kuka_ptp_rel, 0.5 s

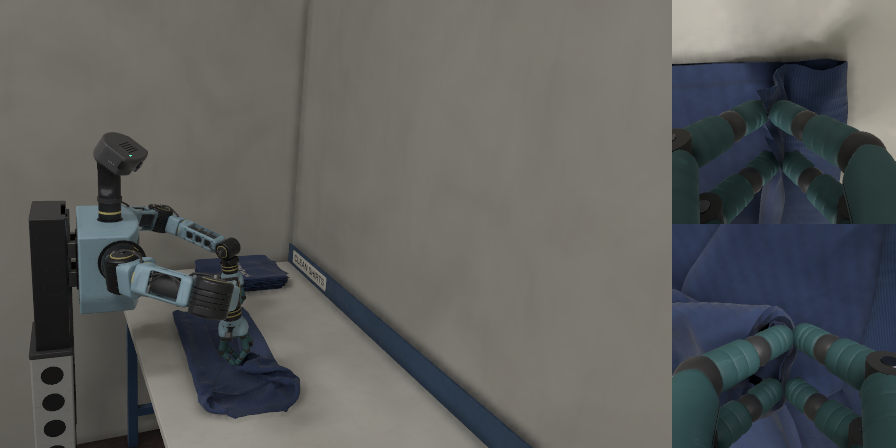R joints 96 57 -116 130 -111 72 99, 387 -190 868, 16 -3 -99, -92 37 -16, 0, tips 18 -2 130, 19 12 131, -19 7 129, -19 -8 129. L joints 70 55 -86 105 -110 76 50, 483 231 843, 13 -1 -99, 99 -4 13, 0, tips 18 -1 130, 19 -16 130, -19 -10 132, -19 6 132. Torso joints 689. Base. Camera -43 -1719 1750, 41 87 -27, 91 -40 9

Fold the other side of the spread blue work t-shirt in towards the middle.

R: PTP_REL {A1 -2.04, A2 -0.03, A3 -1.44, A4 2.04, A5 -6.07, A6 -0.14, A7 5.21}
L: PTP_REL {A1 -0.61, A2 0.69, A3 -0.36, A4 1.50, A5 -2.20, A6 -1.30, A7 1.39}
